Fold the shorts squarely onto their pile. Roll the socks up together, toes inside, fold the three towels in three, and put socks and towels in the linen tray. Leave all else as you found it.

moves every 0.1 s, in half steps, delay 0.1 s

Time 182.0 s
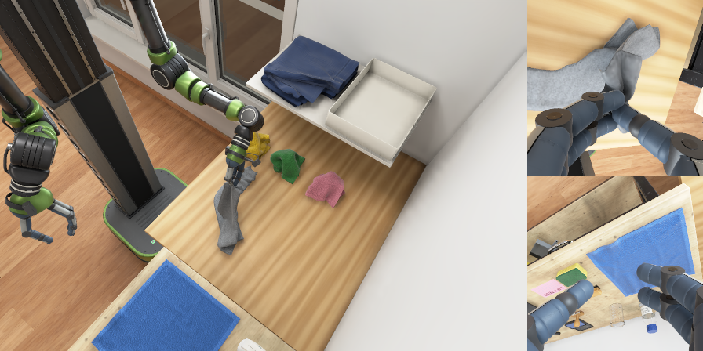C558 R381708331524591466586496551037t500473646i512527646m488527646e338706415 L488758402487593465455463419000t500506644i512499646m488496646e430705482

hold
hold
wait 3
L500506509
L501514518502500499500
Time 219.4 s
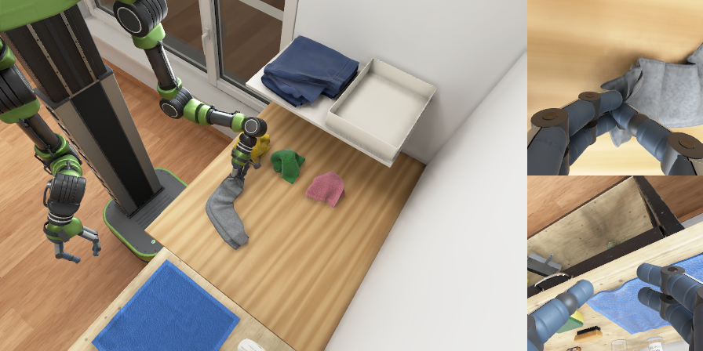C558 R381751331524591466586496551037t500473646i512527646m488527646e338748415 L492792430491599486443483420000t500506646i512497646m488495648e428748485

L512490518
L507494512
hold
hold
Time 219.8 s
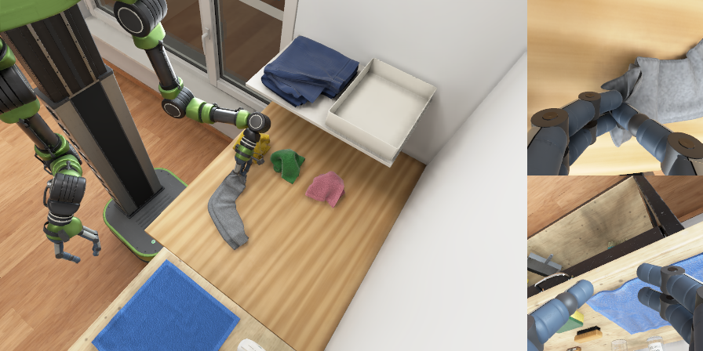C558 R381751331524591466586496551037t500473646i512527646m488527646e338748415 L494791432489598484443480420000t500506646i512497646m488495648e430748485

hold
L498500501505500497500
L498504501511500491500
L498506501519500485500
L498510501526500481500
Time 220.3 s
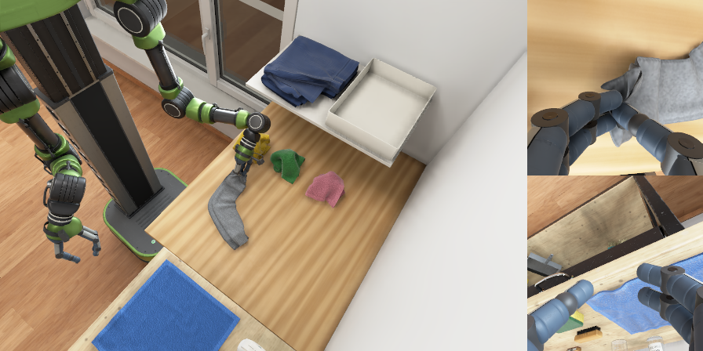C558 R381751331524591466586496551037t500473646i512527646m488527646e338748415 L494792432491599488443485419000t500506646i512497646m488495648e429748485

L497510499530500476500
L496512497532500475500
L496510497532500475500
L496510497532500475500
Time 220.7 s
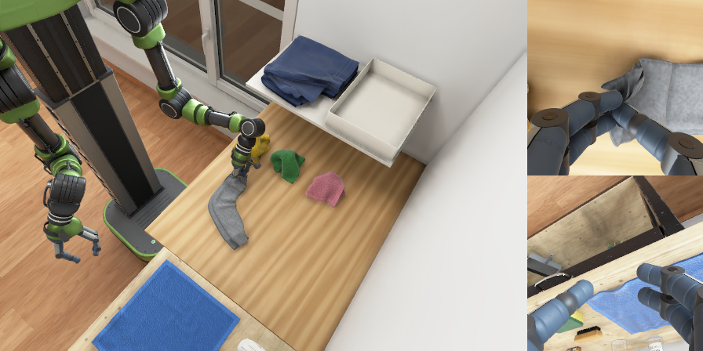C558 R381751331524591466586496551037t500473646i512527646m488527646e338748415 L494794432504600505442506419000t500506646i512497646m488495648e427749485

L496510497532500475500
L496510497532500475500
L495510496533498477500
L493512492534500474500
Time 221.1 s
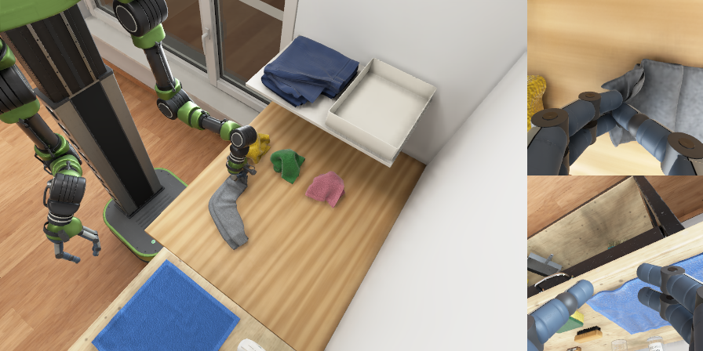C558 R381751331524591466586496551037t500473646i512527646m488527646e338748415 L494796432518596524445530422000t500506646i512497646m488495648e425749484

L492512491534500474500
L490512490532500475500
L489510488532500475500
L489510488533500477500
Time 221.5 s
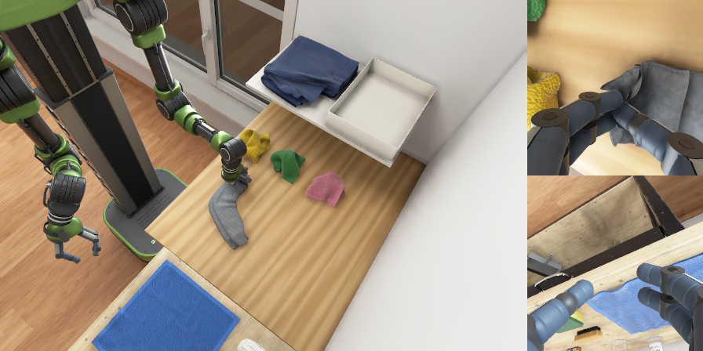C558 R381751331524591466586496551037t500473646i512527646m488527646e338748415 L493798431532584544452554431000t500506646i512497646m488495648e425748481

L487510485533500477500
L485510481533500477500
L479510475530500476500
L476510474528500477500
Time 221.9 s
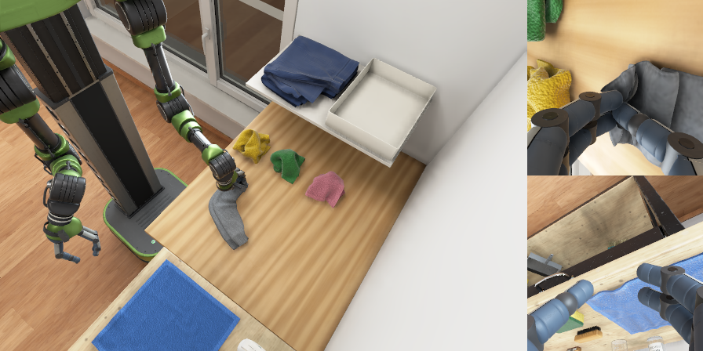C558 R381751331524591466586496551037t500473646i512527646m488527646e338748415 L492799428541571558459570442000t500506646i512498646m488495648e426748476

L479508475524500482500
L482504480518500488500
L489502488509500492500
hold
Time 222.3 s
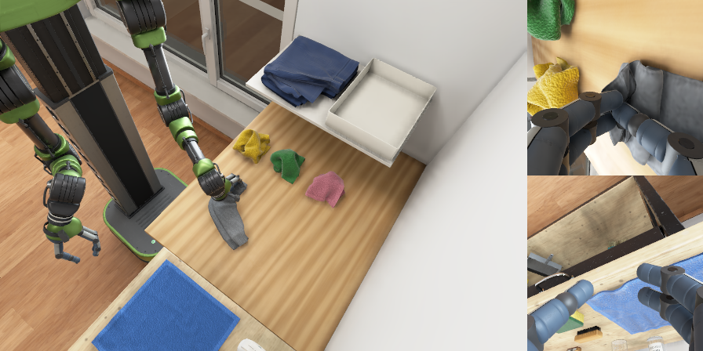C558 R381751331524591466586496551037t500473646i512527646m488527646e338748415 L489800424547558566467581453000t500506646i512498646m488495648e427747471

hold
hold
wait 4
L497500499
L495500496
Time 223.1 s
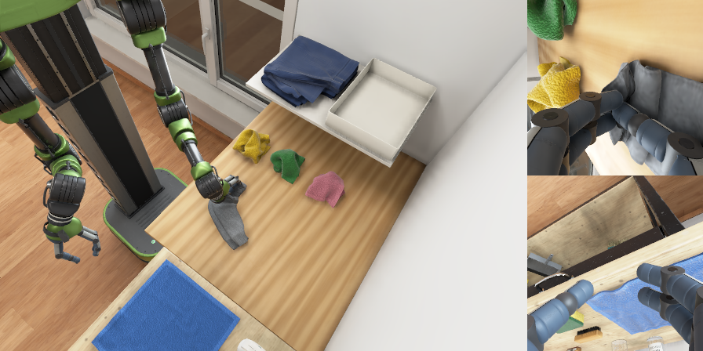C558 R381751331524591466586496551037t500473646i512527646m488527646e338748415 L488801424548557567467582453000t500506646i512498646m488495648e427747471

L493500492
L490500490
L490500490
L491500491
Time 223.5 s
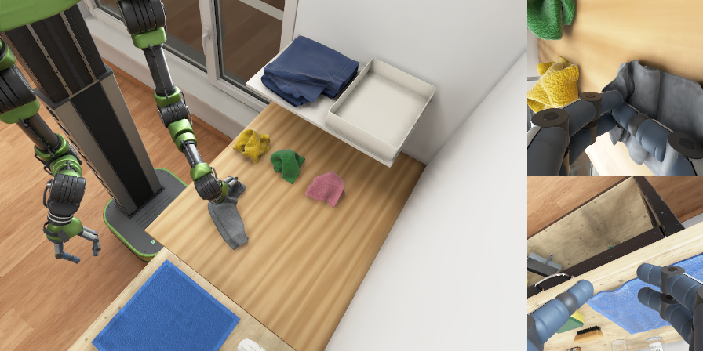C558 R381751331524591466586496551037t500473646i512527646m488527646e338748415 L487801422548557567467582453000t500506646i512498646m488495648e427746470

hold
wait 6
Lt500471481i500519488m500524486
Lt500486491i500507495m500511493
Lt500504498i500492500m500495498
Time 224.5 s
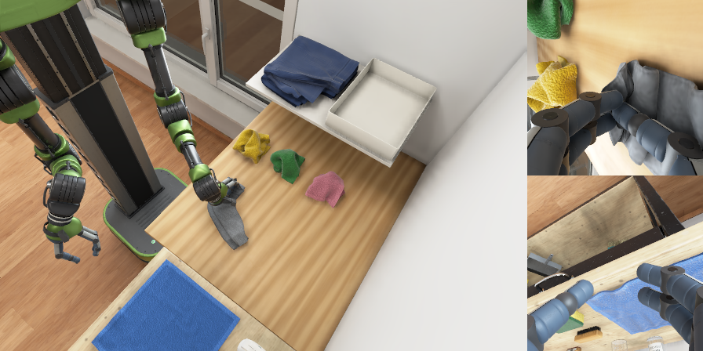C558 R381751331524591466586496551037t500473646i512527646m488527646e338748415 L486801422548557567467582453000t500506646i512497646m488494648e427746469

Lt500511500i500487501m500490499
Lt500512501i500485502m500489500
Lt500510501
Lt500507500i500496500m500496500
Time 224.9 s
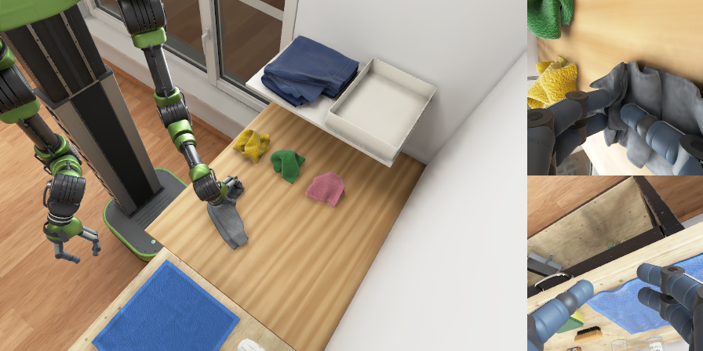C558 R381751331524591466586496551037t500473646i512527646m488527646e338748415 L486801422548557567467582453014t500515645i512484647m488484647e427746469

Lt500506501m500499500
Li500501500m500501500
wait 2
L494500494
L489498488
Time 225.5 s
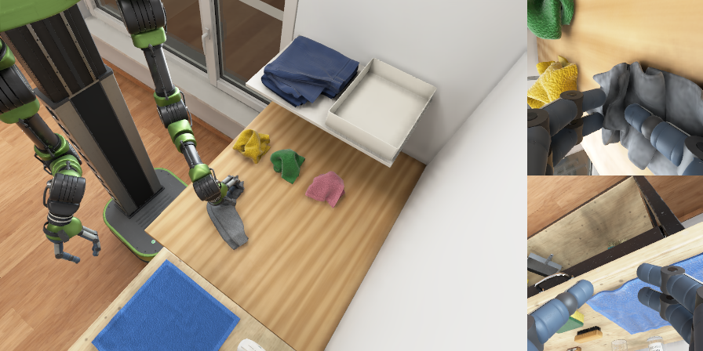C558 R381751331524591466586496551037t500473646i512527646m488527646e338748415 L486801421548557567467582453016t500517645i512484647m488484647e427746469

L484492479
L480484477t500504502
L482474480492500507500
L488468486484500512500
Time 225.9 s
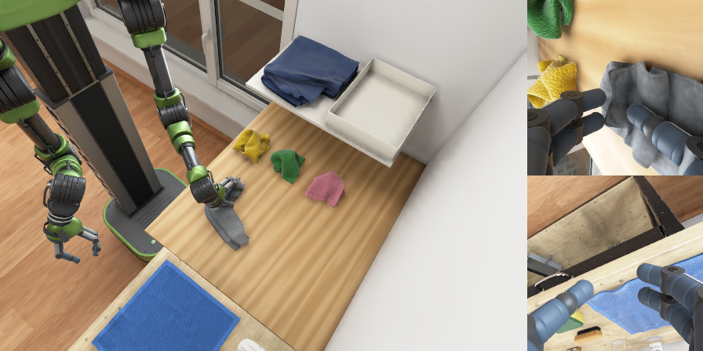C558 R381751331524591466586496551037t500473646i512527646m488527646e338748415 L484799418547558566467581452020t500520646i512484647m488484647e427746467

L494474494484500512500t500499500
Lt500497499
Lt500496499
hold
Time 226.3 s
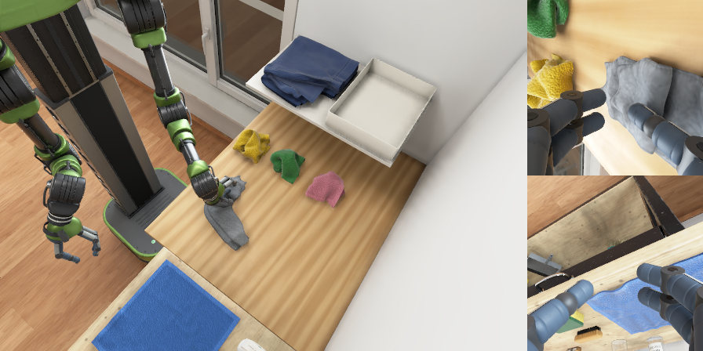C558 R381751331524591466586496551037t500473646i512527646m488527646e338748415 L483796417544565562463576447018t500519646i512484647m488484647e427746469

hold
hold
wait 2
L499486503487500510500t500508500i500492500m500492500
L499474503476500518500t500516500i500485500m500484500
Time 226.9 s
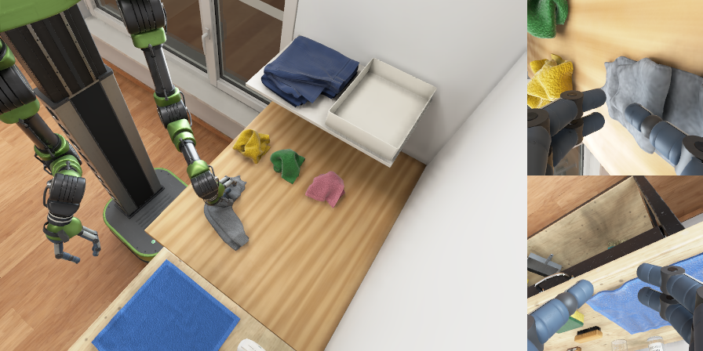C558 R381751331524591466586496551037t500473646i512527646m488527646e338748415 L483795416542568560461573444022t500520646i512481647m488481647e427746470

L502472503467500523500
L504478507465500527500i500490500
L507486512465500527500
L509488516465500527500
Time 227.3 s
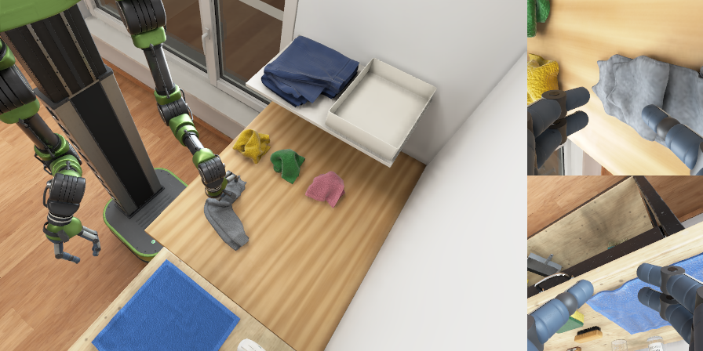C558 R381751331524591466586496551037t500473646i512527646m488527646e338748415 L483792417533583546452556433047t500533646i512469647m488469647e427747475

L512492518464500525500
L514492522464500525500
L519492526464500525500
L521494529465500527500
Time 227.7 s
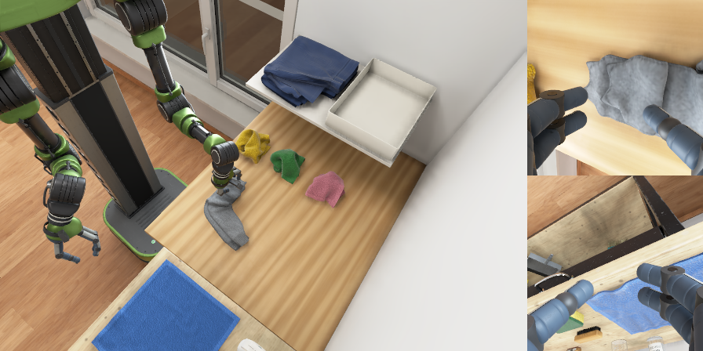C558 R381751331524591466586496551037t500473646i512527646m488527646e338748415 L485791420519594527446533423048t500533646i512468647m488468647e426748480

L522496531463500528500
L522496531464500525500
L520496528469500522500
L515496523477500515500
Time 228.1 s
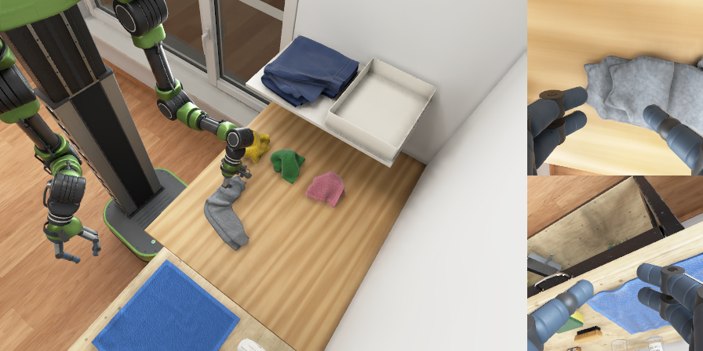C558 R381751331524591466586496551037t500473646i512527646m488527646e338748415 L489791424505600507442508419048t500533646i512468647m488468647e426749484

L509498516485500511500
hold
hold
hold
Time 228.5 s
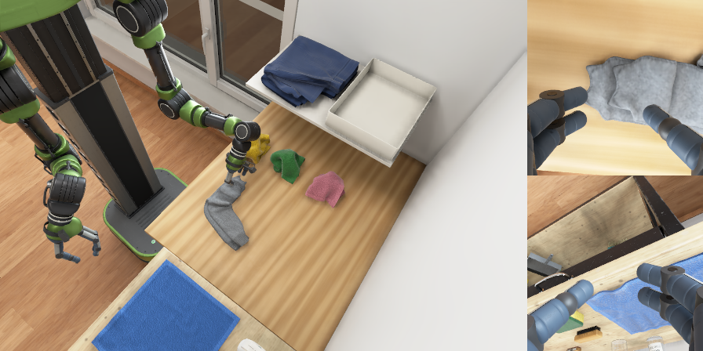C558 R381751331524591466586496551037t500473646i512527646m488527646e338748415 L490790426500600500442500418048t500533646i512468647m488468647e427749484

hold
L496504497t500494500i500505500m500505500
L492508493
L487516489498500501500i500505500m500505500
L482522485497500502500t500495500i500505500m500505500
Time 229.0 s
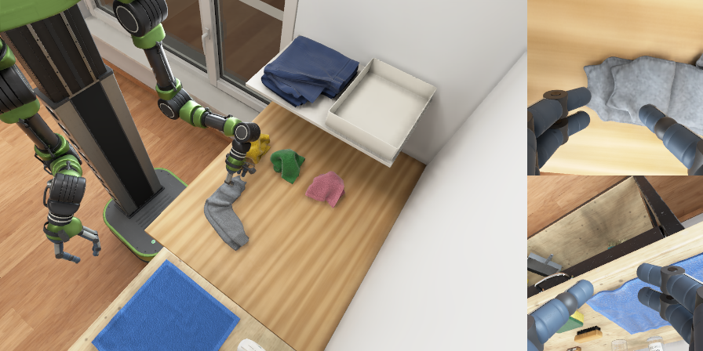C558 R381751331524591466586496551037t500473646i512527646m488527646e338748415 L489792425500600500442500418039t500528646i512473647m488472647e426749484

L481526483t500495498i500504499m500503499
L481528483495500503500t500487496i500510498m500509498
L485530485495500503500t500496499i500503499m500503499
L487534489495500503500t500492498i500506499m500507499
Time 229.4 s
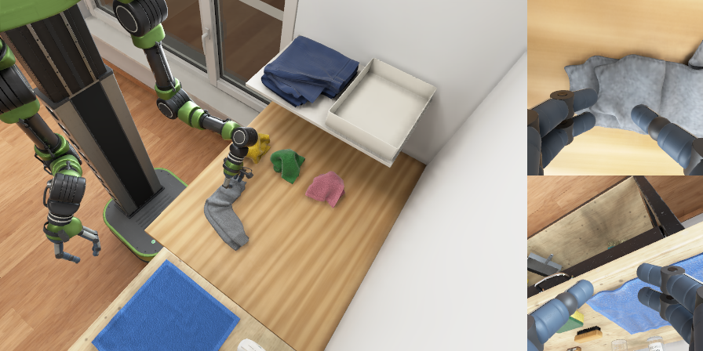C558 R381751331524591466586496551037t500473646i512527646m488527646e338748415 L486797422499600498442497418022t500519643i512480646m488479645e425749485

L492536493497500502500t500506502i500497501m500498501
L495536498
L497532499
L498524501
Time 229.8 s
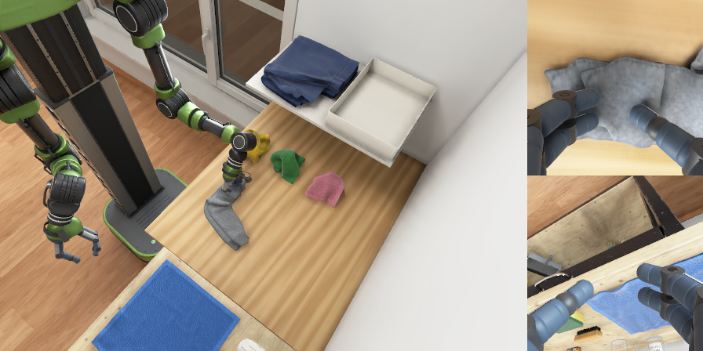C558 R381751331524591466586496551037t500473646i512527646m488527646e338748415 L485803421498600496442496418029t500523645i512478646m488478646e425749485

L498514501
L498508501
Lt500502501i500499500
Lm500499500
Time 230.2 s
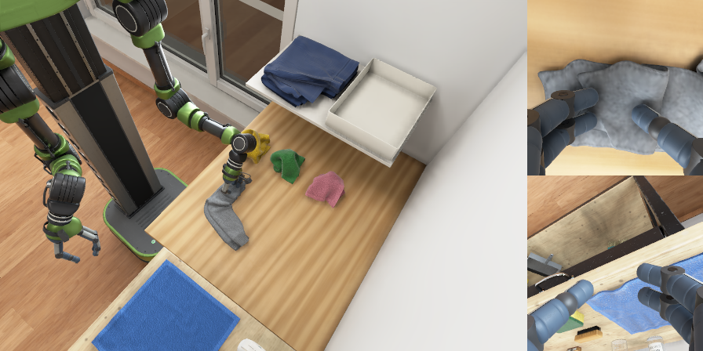C558 R380751331524591466586496551037t500473646i512527646m488527646e338748415 L485804420498600496442495418029t500523645i512477646m488477646e425749485

Lt500503501
Li500499501m500498501
Lt500497501i500504501m500503501
hold
Li500505500m500504500
Lt500495500i500506500m500505500
Lt500495500i500506500m500505500
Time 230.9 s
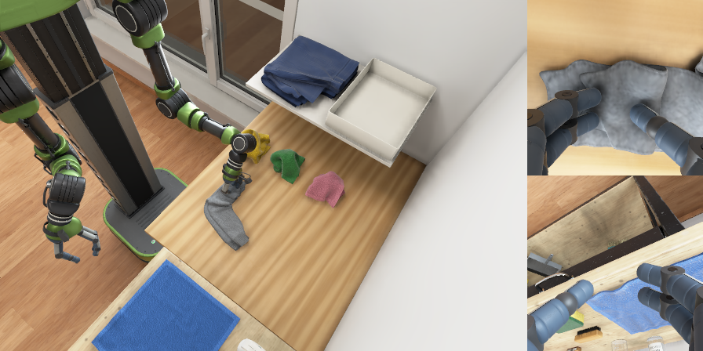C558 R380751331524591466586496551037t500473646i512527646m488527646e338748415 L485804420498600496442495418024t500521646i512481647m488480647e425749485

Lt500499500i500505500m500505500
Lt500501500i500506500m500505500
Li500506500m500505500
Lm500504500
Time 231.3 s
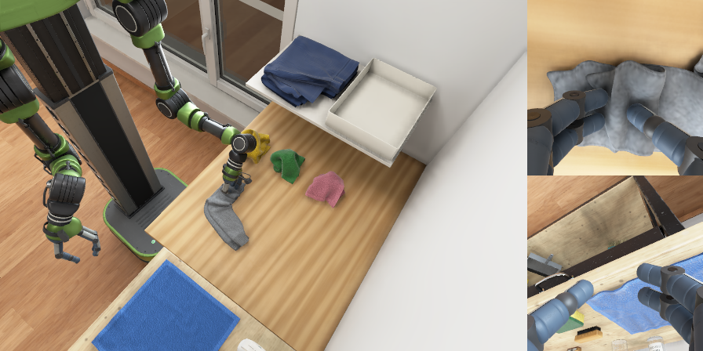C558 R380751331524591466586496551037t500473646i512527646m488527646e338748415 L485804420498600496442495419016t500519645i512487647m488486646e425749485

Li500506499m500504500
Li500506500m500504501
Lm500504500
Li500505500m500505500
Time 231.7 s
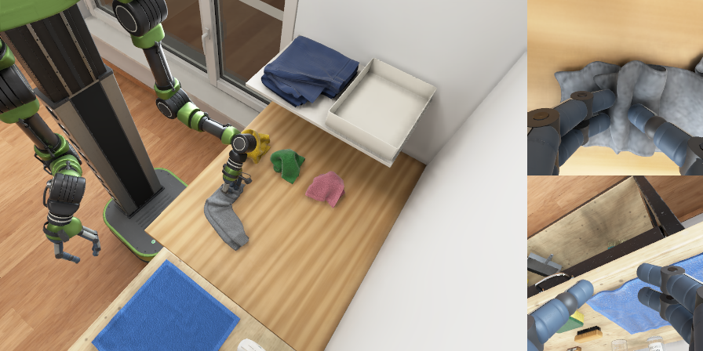C558 R381751331524591466586496551037t500473646i512527646m488527646e339748415 L485804420498600496442495418011t500520645i512493647m488490647e425749485

Li500506500m500505500
Lm500505500
Lm500505500
Lm500505500
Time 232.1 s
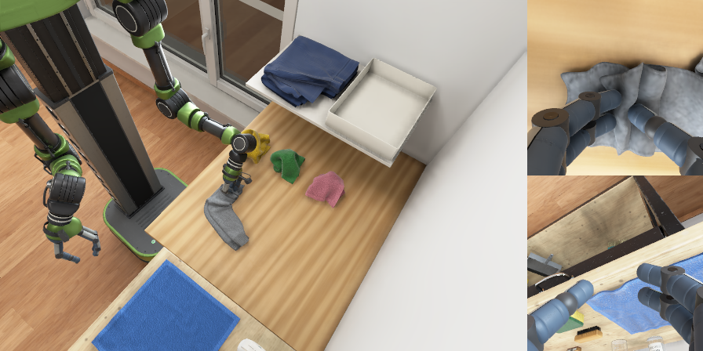C558 R381751331524591466586496551037t500473646i512527646m488527646e339748415 L485804420498600496442495418006t500520645i512498647m488496647e425749485

Lt500489496i500509495m500508496
Lt500478490i500518490m500515491
Lt500470484i500524485m500520486
Lt500474486i500522487m500519488
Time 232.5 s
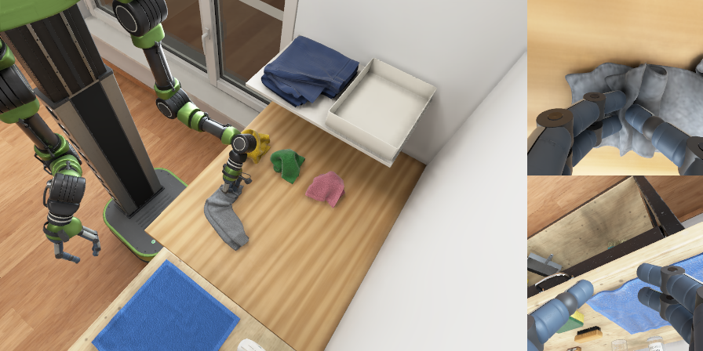C558 R381751331524591466586496551037t500473646i512527646m488527646e339748415 L485804420498600496442495418000t500515643i512501645m488501645e425749485

Lm500518489
Lt500475487
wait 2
L498486501502498499500
L497468499503498498500
L497444495505498497500
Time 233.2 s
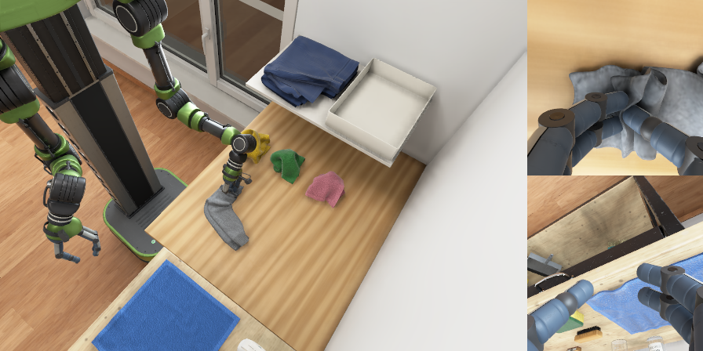C558 R381751331524591466586496551037t500473646i512527646m488527646e338748415 L485803420498600496443496418000t500515643i512503645m488501644e425749485

L497424490507498496500
L498410488503496498500
L498406485500494500500
L500406479497490502500
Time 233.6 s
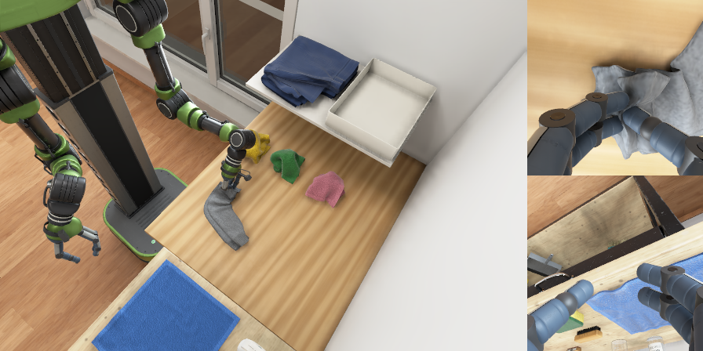C558 R381751331524591466586496551037t500473646i512527646m488527646e338748415 L485791419500600499444499417000t500515643i512503645m488501644e426749484

L502408476495488503500
L503410473493488504500
L507416471493490504500
L504440479495494503500
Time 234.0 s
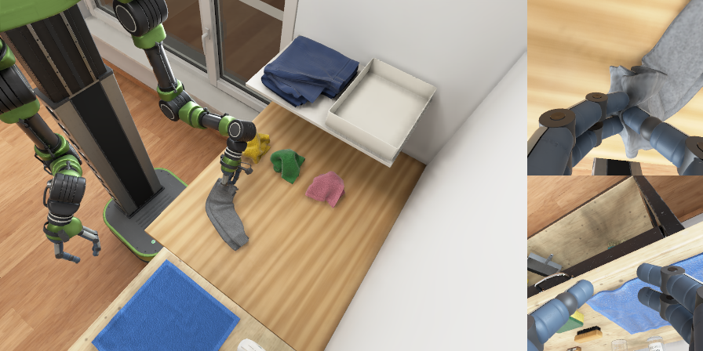C558 R381751331524591466586496551037t500473646i512527646m488527646e338748415 L486776414498600496450496414000t500515643i512503645m488501644e430748480

L501468490497496502500
L499488498
hold
hold
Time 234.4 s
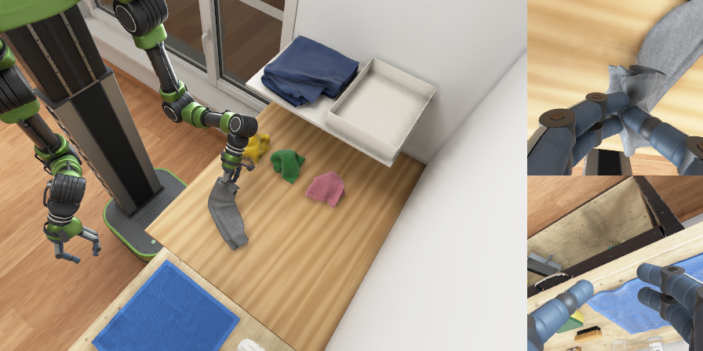C558 R381751331524591466586496551037t500473646i512527646m488527646e338748415 L486770412497600494452493413000t500515643i512503645m488501644e432747479

hold
hold
L504470491498498501500
L507442480495494503500
L512420473493492504500
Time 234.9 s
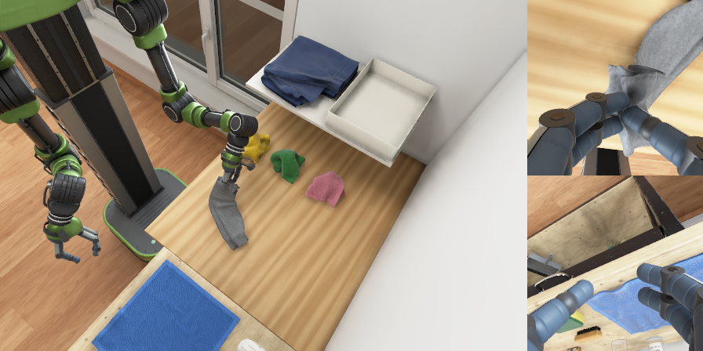C558 R381751331524591466586496551037t500473646i512527646m488527646e338748415 L487766411497600493453492412000t500515643i512503645m488501644e434747478

L514414472493490504500
L517410472493490504500
L518410474493490504500
L520410478493490504500
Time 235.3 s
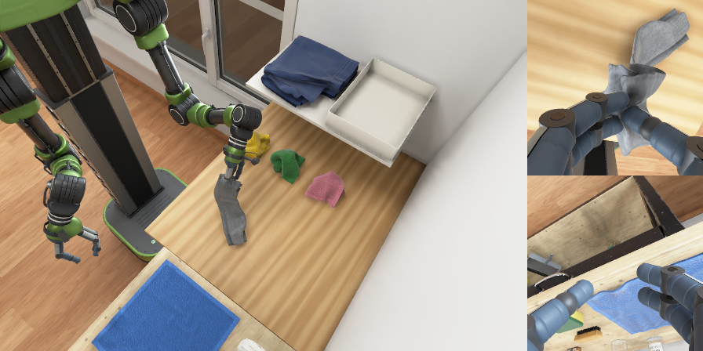C558 R381751331524591466586496551037t500473646i512527646m488527646e338748415 L490752406495599489458488410000t500515643i512503645m488501644e441744472

L521410479490488503500
L523410480489488504500
L526412481489488504500
L528412480489488504500
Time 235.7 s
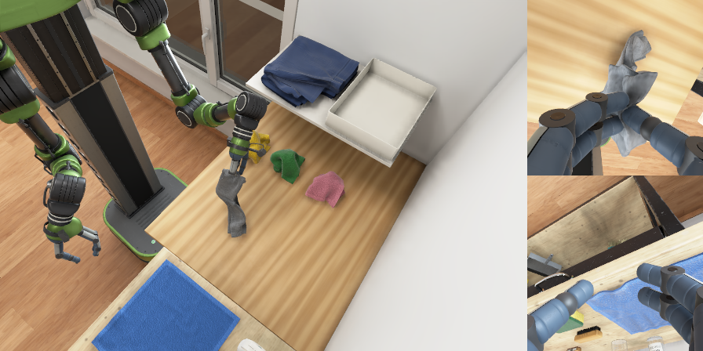C558 R381751331524591466586496551037t500473646i512527646m488527646e338748415 L494737402494598482465481408000t500515643i512503645m488501644e449740467

L527412478488488502500
L526412476488488502500
L527412478490488503500
L528414477490488503500
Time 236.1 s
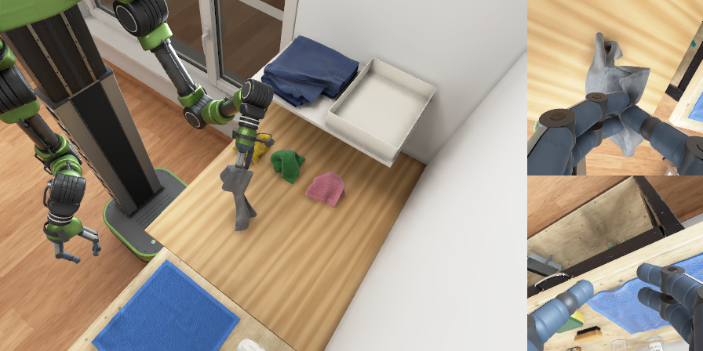C558 R381751331524591466586496551037t500473646i512527646m488527646e338748415 L499721397494597475472474407000t500515643i512503645m488501644e458735462

L528414477490488503500
L530414476490488503500
L528416477490488503500
L523428480490490503500
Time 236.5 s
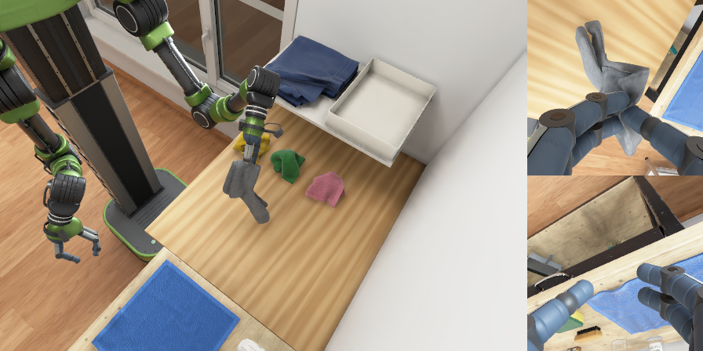C558 R381751331524591466586496551037t500473646i512527646m488527646e338748415 L505707393494595470479469407000t500514643i512503645m488501644e466728457

L517442486
L509464491496496500500
L504482495
hold
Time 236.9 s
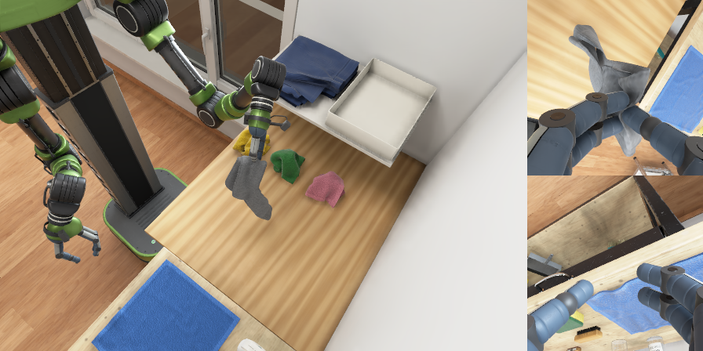C558 R381751331524591466586496551037t500473646i512527646m488527646e338748416 L506701391494594467481467408000t500514643i512503645m488501644e470723455

hold
hold
hold
hold
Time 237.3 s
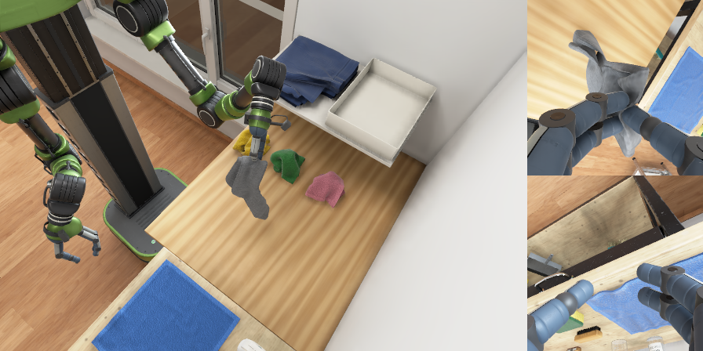C558 R381751331524591466586496551037t500473646i512527646m488527646e338748416 L507701391494594467482466408000t500514643i512503645m488501644e471723454

hold
hold
hold
hold
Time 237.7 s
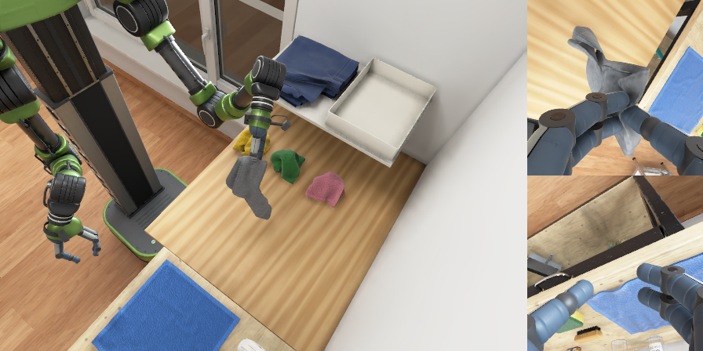C558 R381751331524591466586496551037t500473646i512527646m488527646e338748416 L507701391494594467482466408000t500514643i512503645m488501644e471723454

hold
hold
hold
hold
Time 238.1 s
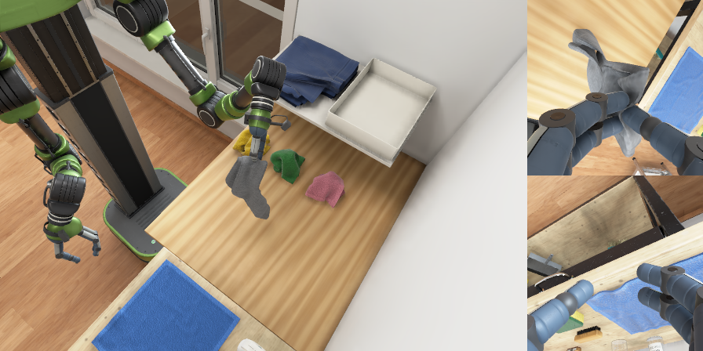C558 R381751331524591466586496551037t500473646i512527646m488527646e338748416 L507701391494594467482466408000t500514643i512503645m488501644e471723454

hold
hold
hold
hold
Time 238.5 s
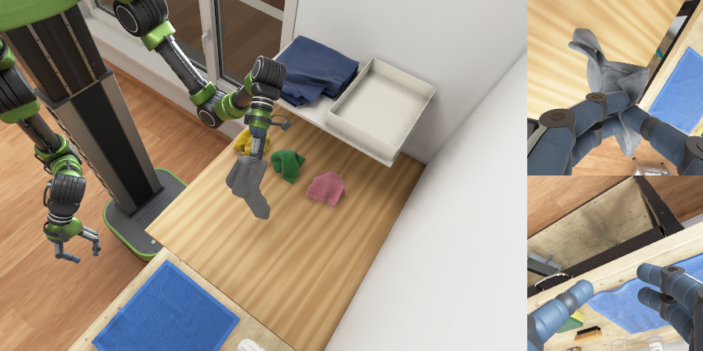C558 R381751331524591466586496551037t500473646i512527646m488527646e338748416 L507701391494594467482466408000t500514643i512503645m488501644e471723454

hold
hold
L494498515498500501500
L489498529
L484498550496500500500
